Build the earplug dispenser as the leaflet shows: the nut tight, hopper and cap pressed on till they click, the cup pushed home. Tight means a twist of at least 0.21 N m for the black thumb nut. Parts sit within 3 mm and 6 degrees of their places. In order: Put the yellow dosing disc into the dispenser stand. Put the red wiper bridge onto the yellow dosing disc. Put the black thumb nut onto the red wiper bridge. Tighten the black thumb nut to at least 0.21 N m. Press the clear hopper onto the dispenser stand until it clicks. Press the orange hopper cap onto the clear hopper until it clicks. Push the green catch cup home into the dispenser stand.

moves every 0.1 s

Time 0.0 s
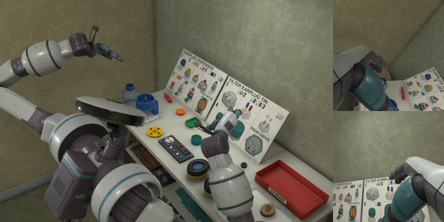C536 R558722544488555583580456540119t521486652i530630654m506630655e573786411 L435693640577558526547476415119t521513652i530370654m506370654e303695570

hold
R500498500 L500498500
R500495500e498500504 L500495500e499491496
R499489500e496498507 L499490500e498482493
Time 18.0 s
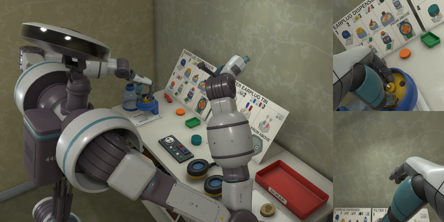C536 R558659543488555583580456541119t521486652i530630654m506630655e555732416 L469767656501600498418500442023t521465654i534420655m509423652e340682614

L503494503t500503500i500496500m500478505
L503485504t500504500i500495500m500476504
L507474511502501500500m500477503
L512469516505502499500
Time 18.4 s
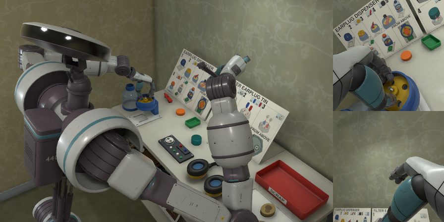C536 R558659544488555583580456541119t521486652i530630654m506630655e555732416 L471762657501600499418501443038t521468654i534416655m509404656e339681614

L519472526510503496500m500495501
L523487531513504494500m500511499
L525502533515504493500m500515499
L525510533516504493500m500513498
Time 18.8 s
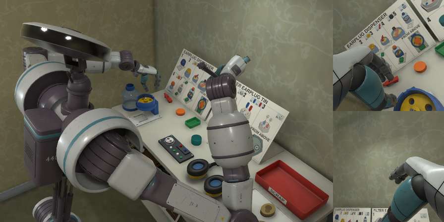C536 R558659544488555583580456541119t521486652i530630654m506630655e555732416 L479755669509599515416515448037t521469654i534415655m509408656e344685616

L524518534515504493500
L525524535512504495500e523527503
L525528536503504500500e535524507
L526530537494504505500e548520511
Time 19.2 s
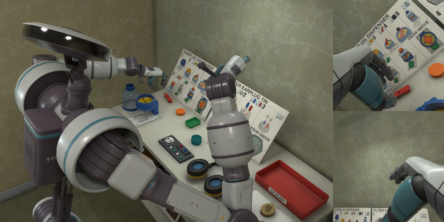C536 R558659544488555583580456541119t521486652i530630654m506630655e555732416 L490763683515595527414526456034t521469654i534415655m509414655e354695617

L525531536488503508500
L523533533486503509500
L521533530487504508500
L520534527488504507500
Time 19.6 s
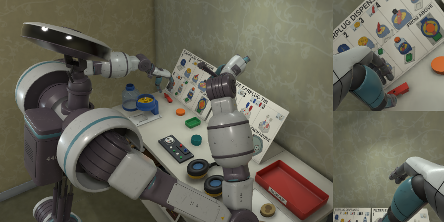C536 R558659544488555583580456541119t521486652i530630654m506630655e555732416 L499776696505600509410508458034t521469654i534415655m509414655e378703621

L515531519492503505500
L509525512496501503500
L503514506499500502500
hold
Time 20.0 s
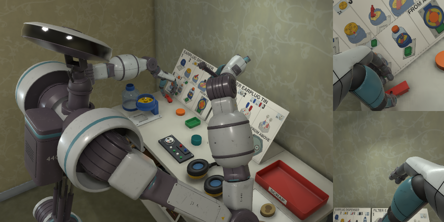C536 R558659544488555583580456541119t521486652i530630654m506630655e555732416 L503786701500600499408500460034t521469654i534415655m509414655e395708620

hold
L499501500
hold
L501503500
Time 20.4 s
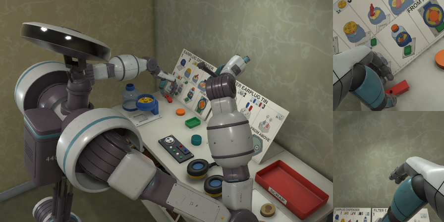C536 R558659544488555583580456541119t521486652i530630654m506630655e555732416 L503786701499600500408499460034t521469654i534415655m509414655e395708620

L501507500
L500513500500501499500
L500518500
L500518500
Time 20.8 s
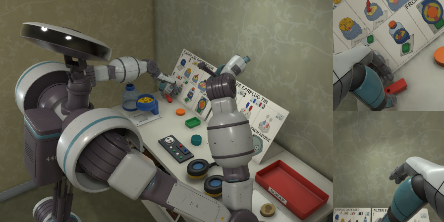C536 R558659544488555583580456541119t521486652i530630654m506630655e555732416 L503791701500600500408500461034t521469654i534415655m509414655e397710619

L500513501
L500508501
hold
hold
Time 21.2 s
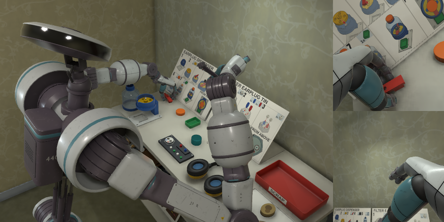C536 R558659544488555583580456541119t521486652i530630654m506630655e555732416 L503794701500600500408500461034t521469654i534415655m509414655e399712618

hold
L500501500t500498500i500502500m500501500
Lt500494500i500506500m500505500
hold
Lt500493500i500506500m500505500
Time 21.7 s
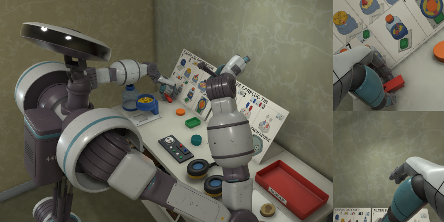C536 R558659544488555583580456541119t521486652i530630654m506630655e555732416 L503794701500600500408500461026t521465654i534420655m509418655e399712618

Lt500493500i500506500m500505500
Lt500493500i500506500m500505500
L501502500t500498499i500501500m500505500
Lt501488496i499505498m500504498
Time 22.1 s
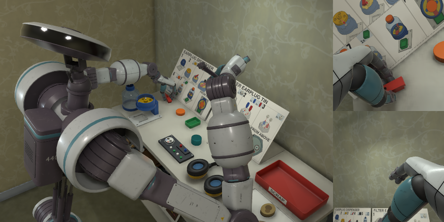C536 R558659544488555583580456541119t521486652i530630654m506630655e555732416 L503794701500600500408500461019t521462655i534424655m509422655e399712618

Lt503477492i498511496m500508496
Lt504467488i497515495m499512494
Lt504468488i497516494m499513494
hold
hold
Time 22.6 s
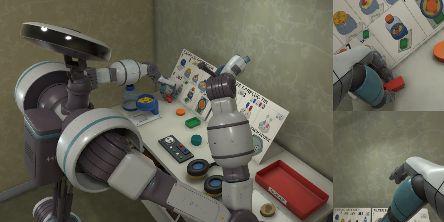C536 R558659544488555583580456541119t521486652i530630654m506630655e555732416 L503795701500600500408500461016t521460653i534424655m509423654e399712618

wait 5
L500500500
L499494499501500500500
L498485498502502500500
L496476495504507499500e478489505
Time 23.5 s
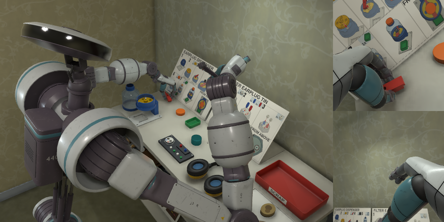C536 R558659544488555583580456541119t521486652i530630654m506630655e555732416 L503791701500600502407501463016t521460653i534424655m509423654e396711619

L493473490506512497500e470488505
L489472486508515496500
L488471485508516496500
L488473484509517497500
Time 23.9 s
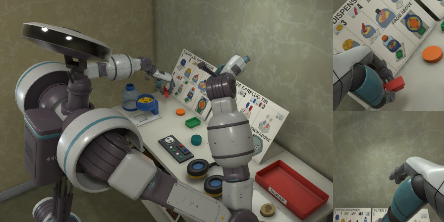C536 R558659544488555583580456541119t521486652i530630654m506630655e555732416 L499780696506599513402509483016t521460653i534424655m509423654e383707620

L489475483510516498500
L489476483511516498500
L488475483511515497500
L487476482510516498500
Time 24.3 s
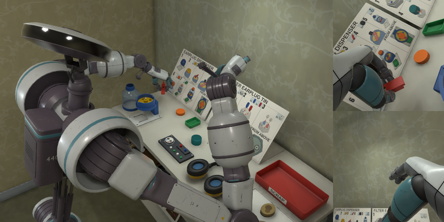C536 R558659544488555583580456541119t521486652i530630654m506630655e555732416 L495770689514595526401513506016t521460653i534424655m509423654e370702620

L486477481510516500500
L485477480510516501500
L484478478509516502500
L484478478504517505500
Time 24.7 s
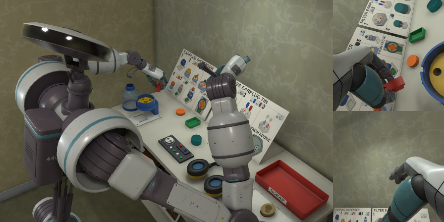C536 R558659544488555583580456541119t521486652i530630654m506630655e555732416 L489760682519591536405509529016t521460653i534424655m509423654e358696619

L485479479499517508500
L485482480494516509500
L485484480493516510500e504490504
L485485480492515510500
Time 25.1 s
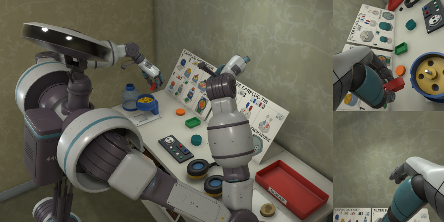C536 R558659544488555583580456541119t521486652i530630654m506630655e555732416 L482753673515595527413499550016t521460653i534424655m509423654e356692619

L485487479491515510500
L484491479490515510500
L484492479490515509500
L483497478490516508500
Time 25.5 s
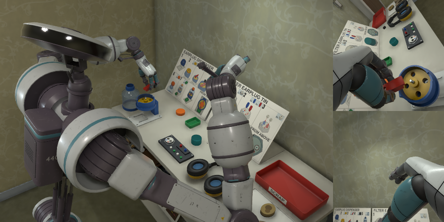C536 R558659544488555583580456541119t521486652i530630654m506630655e555732416 L475750664507599513425497567016t521460653i534424655m509423654e359690621

L483502477490516507500
L484510479491516507500
L487517481492516506500
L491522487495512504500
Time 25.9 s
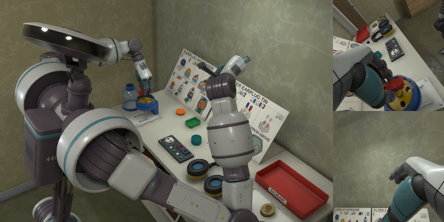C536 R558659544488555583580456541119t521486652i530630654m506630655e555732416 L469754655502600501442500582016t521460653i534424655m509423654e362692621

L496522493497507502500
L498515498
hold
hold
